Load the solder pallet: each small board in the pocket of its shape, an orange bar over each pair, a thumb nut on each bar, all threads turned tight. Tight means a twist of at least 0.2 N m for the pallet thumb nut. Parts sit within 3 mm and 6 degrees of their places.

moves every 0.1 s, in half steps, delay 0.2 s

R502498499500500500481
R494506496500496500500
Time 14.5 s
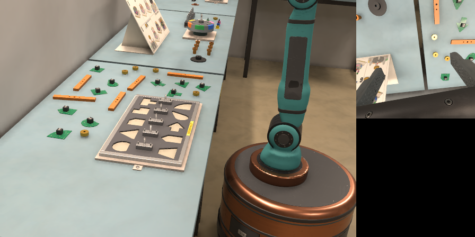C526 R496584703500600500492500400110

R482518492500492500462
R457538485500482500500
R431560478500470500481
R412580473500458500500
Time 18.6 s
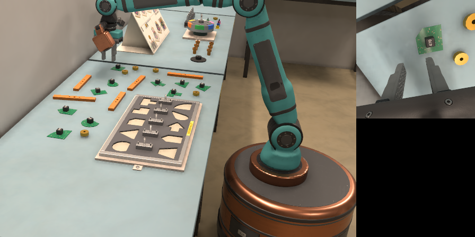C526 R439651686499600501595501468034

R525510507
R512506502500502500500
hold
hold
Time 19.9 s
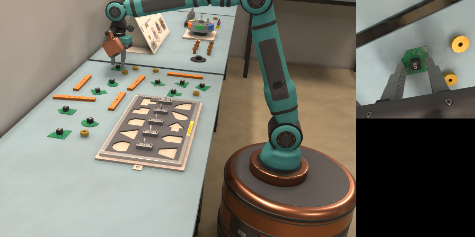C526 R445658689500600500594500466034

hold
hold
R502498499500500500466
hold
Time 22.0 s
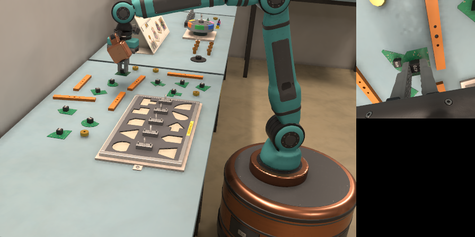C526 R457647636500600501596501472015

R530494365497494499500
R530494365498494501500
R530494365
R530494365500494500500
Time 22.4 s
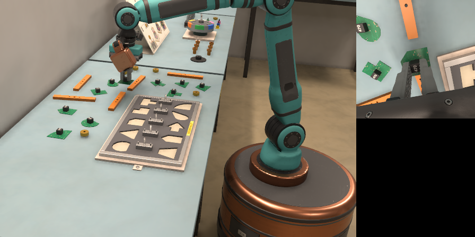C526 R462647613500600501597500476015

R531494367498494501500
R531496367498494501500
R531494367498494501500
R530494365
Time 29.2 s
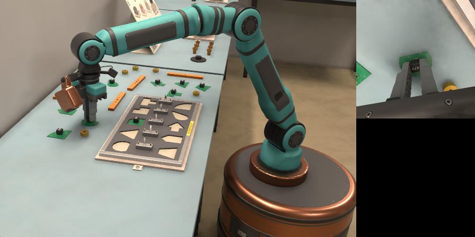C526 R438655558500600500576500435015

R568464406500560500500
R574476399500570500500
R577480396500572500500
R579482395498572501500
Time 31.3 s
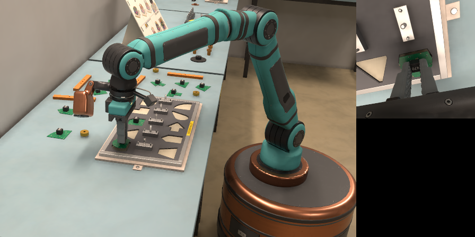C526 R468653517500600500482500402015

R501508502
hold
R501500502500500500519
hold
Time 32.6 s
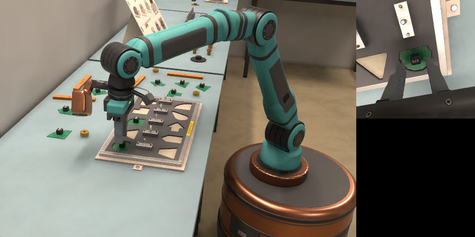C526 R464650519500600500483500402034

R380498555500502500500
R379500557500502500500
R379502557
R381502557500504500500
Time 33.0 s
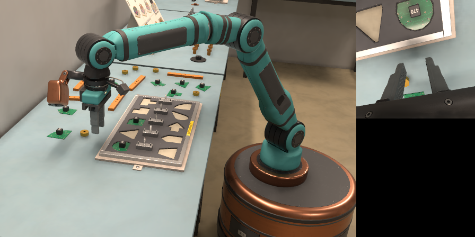C526 R441649528500600500481500402034

R387506552
R398512547
R426518536501502502500
R454520525
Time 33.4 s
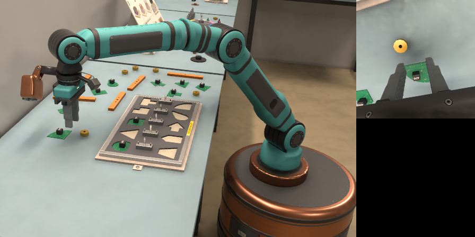C526 R423650536501600500480500402034

R479512513
hold
hold
R501498502
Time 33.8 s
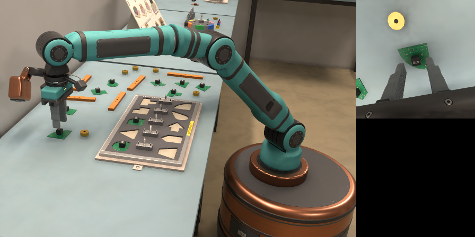C526 R418653538500600500479500402034

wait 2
R503506501
R501516502
R501522502
R501522502
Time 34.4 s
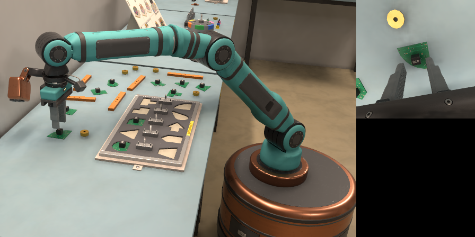C526 R418654538500600500479500402034

R503518501
R503514501
R503510501
hold
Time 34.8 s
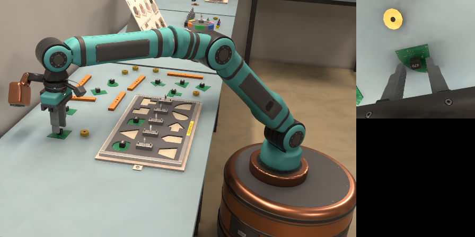C526 R418658538500600501479501402034

hold
hold
R503498501498500501466
hold
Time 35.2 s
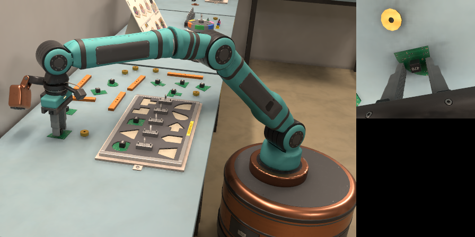C526 R418659538500600501479501402034

hold
hold
R503488501
R503472503
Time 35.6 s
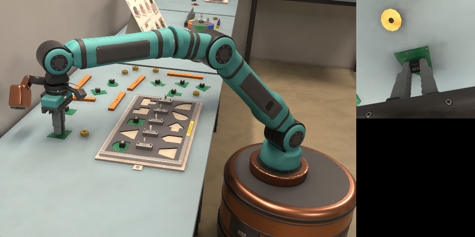C526 R418659538500600500479500402015

R515446509
R533424519
R564420535
R591436550
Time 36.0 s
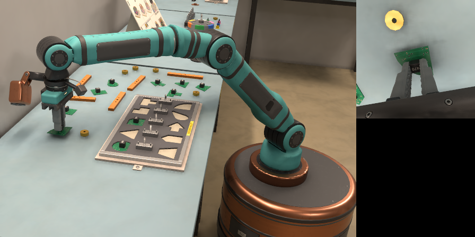C526 R420653539500600500479500402015

R611460561
R621480565
R624490567500498500500
R624492567
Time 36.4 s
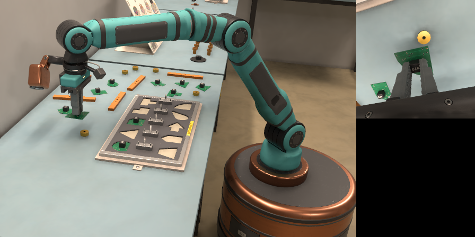C526 R436645548500600500479500402015

R624492567
R625492568
R626492568502498499500
R626492568
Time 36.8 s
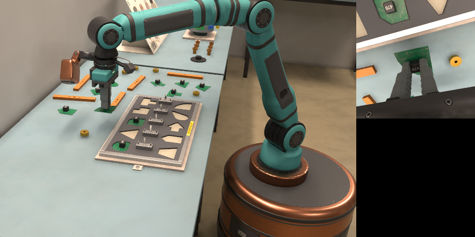C526 R456645559499600500480499402015

R624494567
R624494567499498498500
R624494567
R625492568
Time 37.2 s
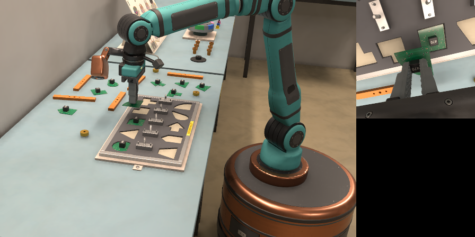C526 R476644570500600500481500402015

R625492568500498500500
R624492567
R619500564
R610510559
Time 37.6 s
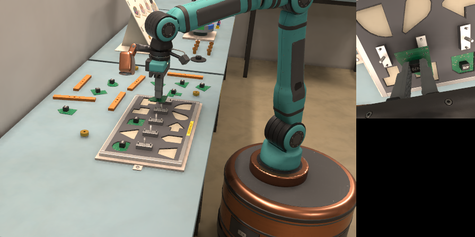C526 R496643582500600500482500402015

R588522547
R558530531
R530528516
R514516507500498500500
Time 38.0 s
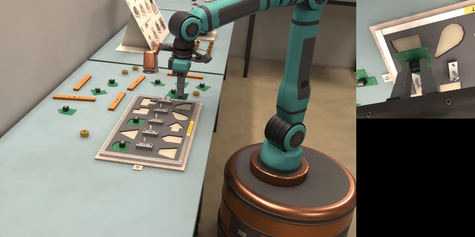C526 R511646590500600500482500402015

hold
hold
R503498501500500500500
hold
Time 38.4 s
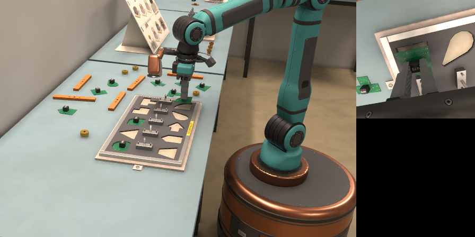C526 R513649591500600500483500401015

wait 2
R501506502
R501516502
R501524502
R501526502
R501522502
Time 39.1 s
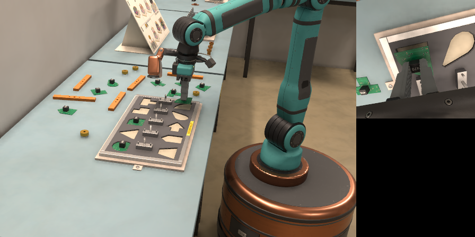C526 R513651591500600500483500401015

R501518502
R501512502
R503508501
R503504501
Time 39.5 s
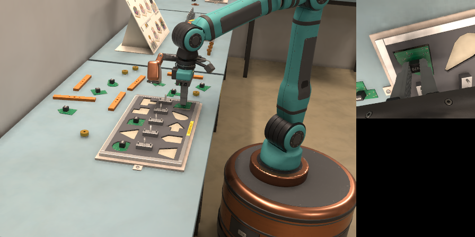C526 R513655591500600500483500401015

R503502501500500500519
hold
hold
hold
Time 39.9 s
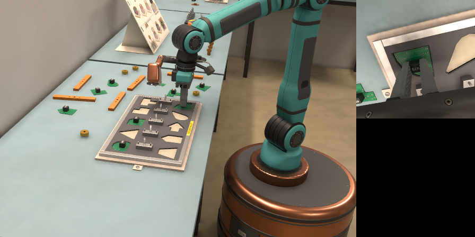C526 R513656591500600500483500401034

R503494501
R503482501
R500466506
R496456532
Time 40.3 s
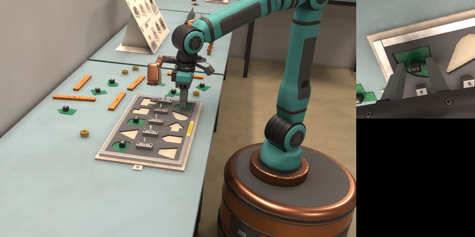C526 R513655591500600500483500401034

R489452563500502500500
R482462594500504500500
R478476612
R476490624500506500500
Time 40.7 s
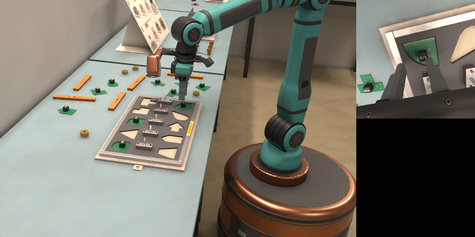C526 R510648601500600500482500402034

R477498626
R478508617501506502500
R481518598503506501500
R489528569
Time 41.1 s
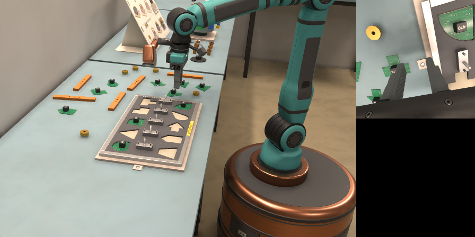C526 R506648620500600499479499402034

R493530542502504499500
R497522519
hold
R503502501
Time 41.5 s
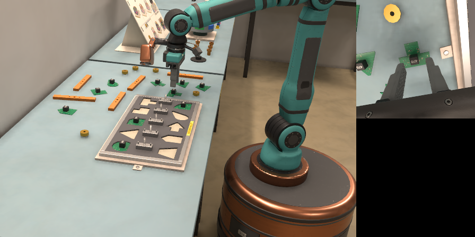C526 R504652627501600500477500403034

hold
hold
hold
hold
hold
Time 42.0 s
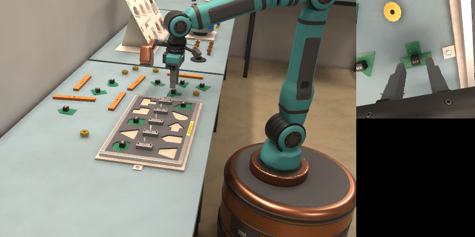C526 R504653627501600500476500403034

hold
R502498499
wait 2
R503508501
R503516501
R503524501
R501524502
R500520500
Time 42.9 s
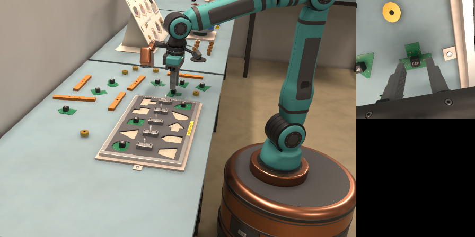C526 R505656627501600500476500403034

R501516502
R502510499
R503506501
hold
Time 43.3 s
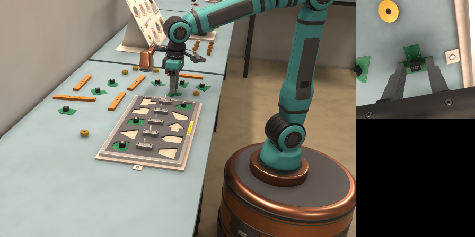C526 R504659627501600500476500403034

hold
R501498502501502502466
hold
hold
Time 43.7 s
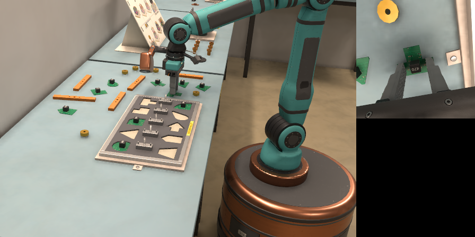C526 R504659627500600500476500403024

R502498499
R502494499
R501480497
R497464493
R481446473500498500500
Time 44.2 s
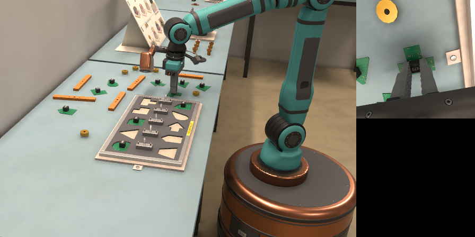C526 R504659627500600500476500403015

R462436448500496500500
R442438424
R430446407500494500500
R425454399498494501500
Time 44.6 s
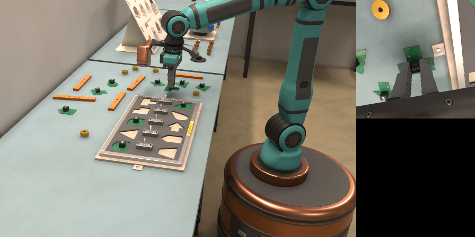C526 R499649620500600501477501403015

R425464399498494501500
R430484407498494501500
R439506419
R461526445498496501500
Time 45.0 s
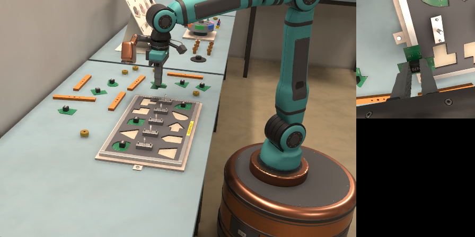C526 R487643604500600501480500402015

R479532470498496501500
R494522490
R499510498
R500502500500500500500
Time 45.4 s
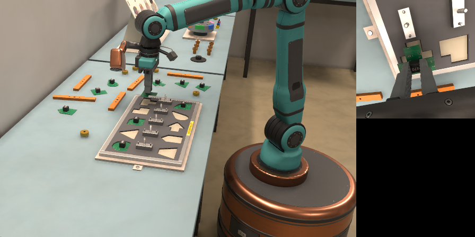C526 R481648596500600500483500401015

hold
hold
hold
R503508503
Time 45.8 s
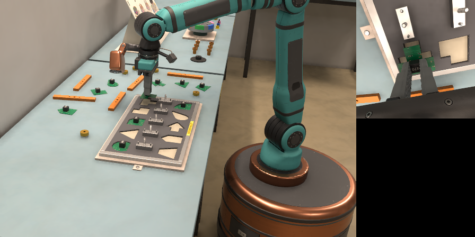C526 R481649596500600500483500401015

R504518505
R503526503
R501526504
R501522502
R501516502
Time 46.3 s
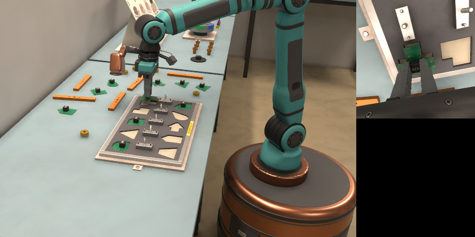C526 R481652596500600500483500401015

R503512501
R503508501
hold
R503500501500500500519
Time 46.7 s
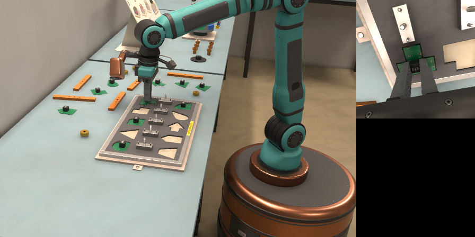C526 R481655596500600500483500401015

hold
hold
R501498502
R501496502
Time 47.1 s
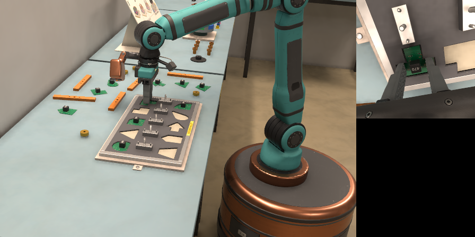C526 R481656596500600500483500401034

R501480502
R503464507
R509454537500502500500
R513456575500506500500
R518470609500510500500
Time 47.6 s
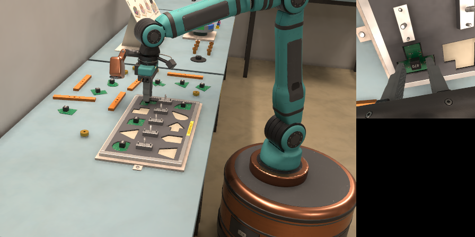C526 R482651599500600500482500402034

R519486628500514500500
R522496636500518500500
R521500638500520500500
R523502637500520500500
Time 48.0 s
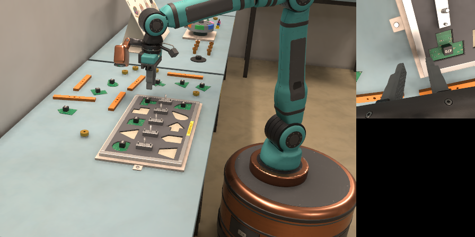C526 R484649617500600500476500403034

R523502637500520500500
R522506629503520501500
R518510615503520501500
R513518585503516501500
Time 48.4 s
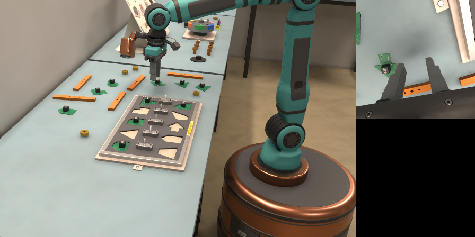C526 R487649639500600499464499407034

R508520557502512499500
R505518528
hold
R503502503
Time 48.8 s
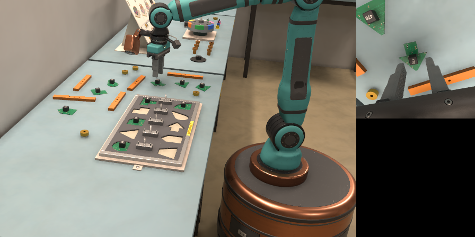C526 R488653651500600500457500410034

hold
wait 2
R502506499
R501514497
R501522497
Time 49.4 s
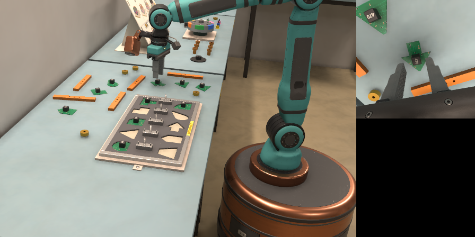C526 R489653651500600500457500410034

R499524498
R502520499
R503516501
R503510501
